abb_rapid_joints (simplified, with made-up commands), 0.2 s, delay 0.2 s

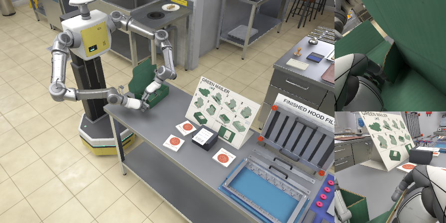R joints 48 49 -61 99 54 -26 59, 702 -86 61, -3 62 -78, 95 26 17, 28, tips 15 21 123, 16 82 123, 7 47 80, -11 43 71. L joints 70 37 -86 63 -49 55 105, 630 36 17, -10 -3 -99, 9 99 -4, 104, tips 9 11 133, 25 -106 136, 6 -112 135, -11 -112 131. Torso joints 746. Base. Camera 1723 -947 1245, -50 54 -68, 73 68 -1
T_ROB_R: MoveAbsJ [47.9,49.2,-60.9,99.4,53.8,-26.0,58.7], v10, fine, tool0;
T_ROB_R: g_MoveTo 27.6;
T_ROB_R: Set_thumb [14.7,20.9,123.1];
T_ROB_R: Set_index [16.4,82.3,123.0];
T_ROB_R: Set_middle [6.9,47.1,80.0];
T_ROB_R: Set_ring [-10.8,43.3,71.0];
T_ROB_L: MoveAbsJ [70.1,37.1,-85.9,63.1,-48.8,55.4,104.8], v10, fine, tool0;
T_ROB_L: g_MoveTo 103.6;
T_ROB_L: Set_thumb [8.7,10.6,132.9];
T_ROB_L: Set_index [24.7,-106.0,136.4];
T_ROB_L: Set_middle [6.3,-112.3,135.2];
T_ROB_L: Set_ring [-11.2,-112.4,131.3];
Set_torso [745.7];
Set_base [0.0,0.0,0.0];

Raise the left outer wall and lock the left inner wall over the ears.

T_ROB_R: MoveAbsJ [50.0,51.4,-67.7,94.1,71.2,-14.2,46.2], v150, fine, tool0;
T_ROB_R: g_MoveTo 29.3;
T_ROB_R: Set_thumb [14.6,19.2,122.0];
T_ROB_R: Set_middle [6.9,47.1,80.1];
T_ROB_R: Set_ring [-10.5,44.1,71.5];
T_ROB_L: MoveAbsJ [69.8,35.6,-86.9,60.9,-48.8,56.2,104.7], v50, fine, tool0;
T_ROB_L: g_MoveTo 87.9;
T_ROB_L: Set_thumb [9.7,2.7,134.8];
T_ROB_L: Set_index [24.7,-104.3,136.9];
T_ROB_L: Set_middle [4.1,-114.5,136.2];
T_ROB_L: Set_ring [-11.9,-111.0,132.1];
Set_base [0.0,-0.1,0.0];
